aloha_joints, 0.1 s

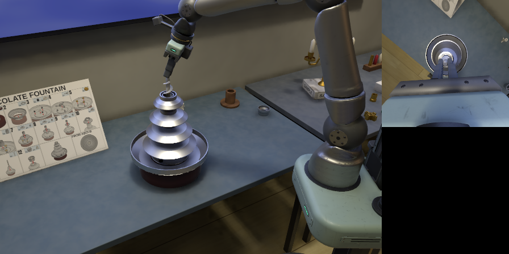R joints 38 15 16 94 -1 52 -8, 555 -220 407, 33 -8 -94, -24 -97 0, 11. Torso joints 504. Base. Camera 476 828 874, 0 -84 -54, -100 -1 1
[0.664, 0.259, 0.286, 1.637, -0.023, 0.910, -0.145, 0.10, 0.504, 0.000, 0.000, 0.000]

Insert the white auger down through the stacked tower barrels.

[0.659, 0.278, 0.280, 1.701, -0.028, 0.828, -0.145, 0.00, 0.504, 0.000, 0.000, 0.000]
